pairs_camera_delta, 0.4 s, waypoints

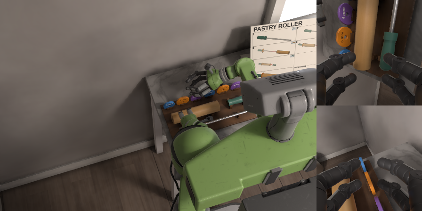R 143 -83 1855, -85 30 44, 4 -79 61, 23, tips 18 -19 146, 18 20 147, -18 20 147, -18 -20 147. L 126 71 1788, -4 -9 99, 35 93 10, 39, tips 18 28 146, 18 -28 147, -18 -28 147, -18 28 147. Base. Camera 1710, -3 -50 -87

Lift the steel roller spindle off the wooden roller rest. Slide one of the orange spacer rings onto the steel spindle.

R: position x=+30 y=+6 z=+23 rotation rx=+9.0 ry=+1.1 rz=-24.3 thumb thumb_x=+0 thumb_y=+0 thumb_z=+0 index index_x=+0 index_y=+0 index_z=+0 middle middle_x=+0 middle_y=+0 middle_z=+0 ring ring_x=+0 ring_y=+0 ring_z=+0 | L: position x=+37 y=+16 z=-6 rotation rx=-8.8 ry=-4.2 rz=+3.6 grip=+1 index index_x=+0 index_y=-1 index_z=+0 middle middle_x=+0 middle_y=-1 middle_z=+0 ring ring_x=+0 ring_y=+1 ring_z=+0 | base forward=+0 left=+1 turn_left=+0.0
